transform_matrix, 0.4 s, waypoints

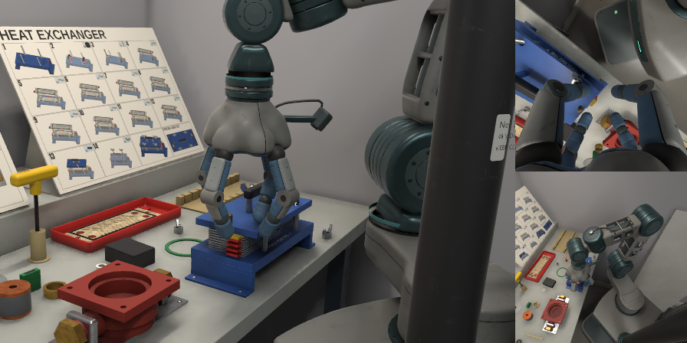R 299 158 107, 0 -1 -100, -46 89 -1, 55, tips 0 -38 158, 36 0 157, 0 36 157, -36 0 157. Base. Camera -356 491 369, 85 -45 -26, -46 -89 5
matrix: -0.889 -0.457 -0.002 0.299 -0.457 0.889 -0.007 0.158 0.005 -0.006 -1.000 0.107; gripper: 0.055; thumb: 0.000 -0.038 0.158; index: 0.036 0.000 0.157; middle: 0.000 0.036 0.157; ring: -0.036 0.000 0.157
base: 0.000 0.000 0.000

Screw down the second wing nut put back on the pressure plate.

matrix: -0.890 -0.455 0.004 0.325 -0.455 0.890 0.002 0.134 -0.004 0.000 -1.000 0.107; gripper: 0.051; thumb: 0.000 -0.034 0.157
